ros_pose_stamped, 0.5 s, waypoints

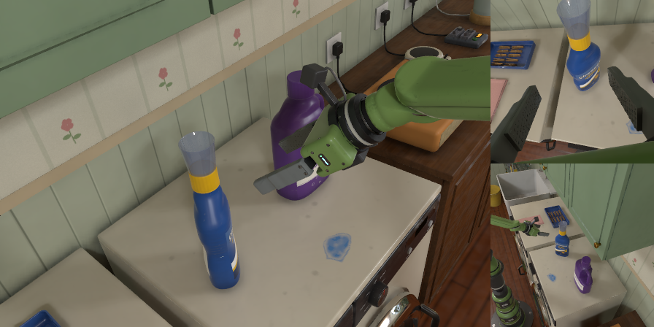R 277 268 327, 36 70 -62, 89 -46 0, 86. Camera -235 292 735, 79 3 -61, -5 -99 -11
pose: {position: {x: 0.2771, y: 0.2681, z: 0.3271}, orientation: {x: -0.768, y: -0.469, z: -0.373, w: 0.228}}
gripper: {position: 0.0865}

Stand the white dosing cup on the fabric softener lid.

finished: true
